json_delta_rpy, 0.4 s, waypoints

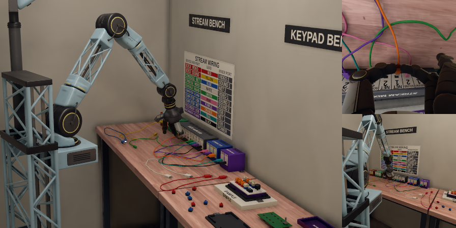R 750 68 53, 29 5 -95, 20 97 12, 7, tips 0 -18 158, 30 103 172, 0 13 161, -30 102 173. Base. Camera -899 -2158 818, 57 79 -23, 81 -58 1

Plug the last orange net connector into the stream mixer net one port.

{"arm": {"position": {"x": 4.3, "y": -0.6, "z": -3.7}, "rotation": {"roll": -0.3, "pitch": -0.3, "yaw": 0.1}, "grip": 0.00, "thumb": {"thumb_x": 0.0, "thumb_y": 16.0, "thumb_z": -10.0}, "index": {"index_x": 0.0, "index_y": -4.2, "index_z": 1.7}, "middle": {"middle_x": 0.0, "middle_y": -24.5, "middle_z": -16.5}, "ring": {"ring_x": 0.0, "ring_y": -3.2, "ring_z": 2.0}}}
